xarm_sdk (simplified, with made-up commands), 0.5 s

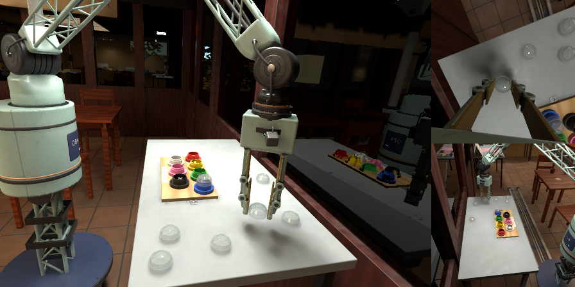R 736 -591 51, 0 -1 -100, -88 48 -1, 49. Base. Camera 482 -1079 385, 24 92 -31, 97 -23 7
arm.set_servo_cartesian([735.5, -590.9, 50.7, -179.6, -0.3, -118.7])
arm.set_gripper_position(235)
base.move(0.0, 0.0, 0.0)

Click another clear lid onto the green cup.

arm.set_servo_cartesian([692.6, -484.7, 89.4, -180.2, -0.3, -118.7])
arm.set_gripper_position(189)
base.move(0.0, -0.1, 0.0)
